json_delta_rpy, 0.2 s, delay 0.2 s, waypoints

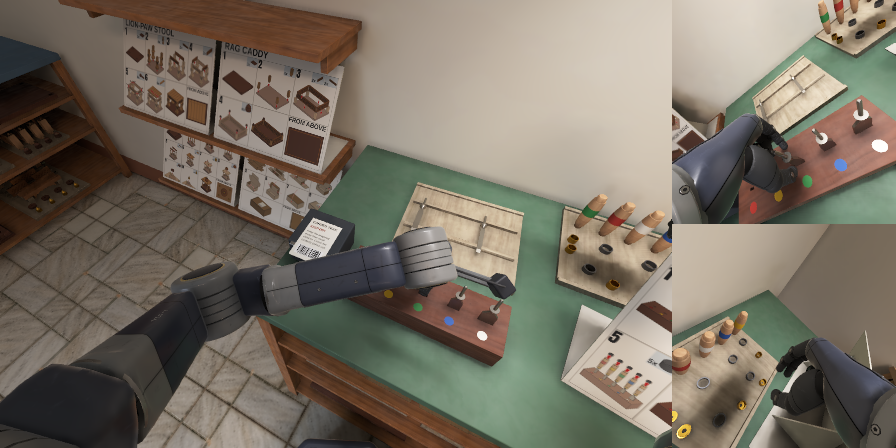R 494 -614 198, -1 -4 -100, -30 -95 4, 27, tips 15 26 124, 24 68 125, 6 67 126, -10 40 66, -22 39 60. L 436 -161 108, -3 -2 -100, -92 39 2, 17, tips 15 -24 124, 15 -69 126, 7 -44 71, -10 -41 61, -22 -40 57. Base. Camera 111 1 649, 65 3 -76, 4 -100 0

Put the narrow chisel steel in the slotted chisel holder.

{"right": {"position": {"x": 0.8, "y": 0.6, "z": 0.1}, "rotation": {"roll": -0.2, "pitch": -0.1, "yaw": 0.2}, "thumb": {"thumb_x": 0.1, "thumb_y": -0.7, "thumb_z": 0.3}, "index": {"index_x": 0.0, "index_y": 0.0, "index_z": 0.5}, "middle": {"middle_x": 0.0, "middle_y": 0.4, "middle_z": 0.2}, "ring": {"ring_x": 0.2, "ring_y": 0.1, "ring_z": -0.6}, "little": {"little_x": 0.2, "little_y": 0.0, "little_z": -0.4}}, "left": {"position": {"x": 0.3, "y": -0.2, "z": 81.6}, "thumb": {"thumb_x": 0.1, "thumb_y": -0.1, "thumb_z": 0.0}, "index": {"index_x": 0.0, "index_y": 0.1, "index_z": 0.0}, "middle": {"middle_x": -0.5, "middle_y": 0.4, "middle_z": 3.1}, "ring": {"ring_x": 0.0, "ring_y": 0.0, "ring_z": 3.9}, "little": {"little_x": 1.0, "little_y": 0.3, "little_z": 2.4}}, "base": {"forward": 0.7, "left": -0.4, "turn_left": 0.0}}
